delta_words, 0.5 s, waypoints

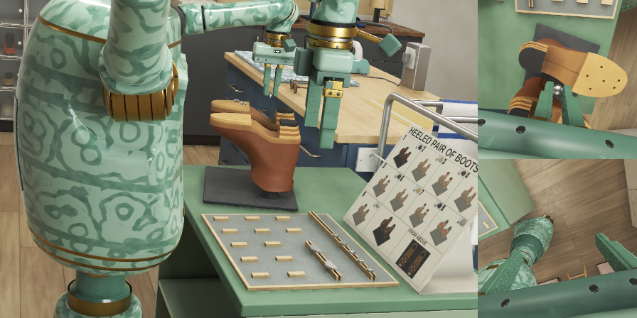R 143 270 1117, 0 100 0, 8 0 -100, 110. L 125 404 2035, -1 100 -1, -99 -1 -11, 14. Base. Camera 702, 3 28 96, 99 -10 0

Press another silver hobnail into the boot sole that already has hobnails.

R right 0 L left 71 down 18 away 101 cw 3 close 14 B500500500
